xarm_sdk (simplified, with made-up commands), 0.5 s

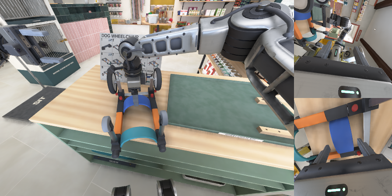R 473 0 89, 1 0 -100, 100 -1 1, 86. L 499 253 301, -30 -95 0, 0 0 100, 68. Base. Head -7 43. Camera 122 -10 406, 72 -9 -69, -12 -99 0
right.set_servo_cartesian([473.1, 0.0, 88.7, 179.3, 0.3, 89.4])
right.set_gripper_position(663)
left.set_servo_cartesian([499.1, 252.8, 300.8, 90.3, 0.1, -17.6])
left.set_gripper_position(528)
base.move(0.0, 0.0, 0.0)
head.move(-6.9, 43.4)

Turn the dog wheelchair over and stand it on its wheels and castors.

right.set_servo_cartesian([473.1, 0.0, 59.6, 179.3, 0.3, 89.4])
left.set_servo_cartesian([499.3, 252.7, 300.8, 90.2, 0.1, -17.6])
